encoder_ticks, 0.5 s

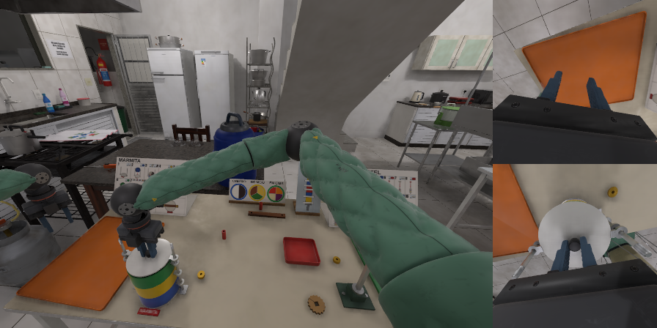R joints 97 9 -104 106 -87 76 114, 607 198 191, 0 0 -100, -32 -95 0, 21. L joints 95 64 -105 87 93 -80 -115, 820 558 181, -1 0 -100, 66 -75 0, 48. Torso joints 701. Base. Camera 155 -13 710, 87 -20 -46, -22 -98 1
3151,2152,864,3255,1056,2908,3348,21,3132,2772,854,3041,3101,1141,736,48,701,0,0,2048

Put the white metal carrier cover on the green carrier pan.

3146,2151,861,3254,1049,2904,3349,0,3131,2772,854,3041,3101,1141,736,48,701,0,0,2048
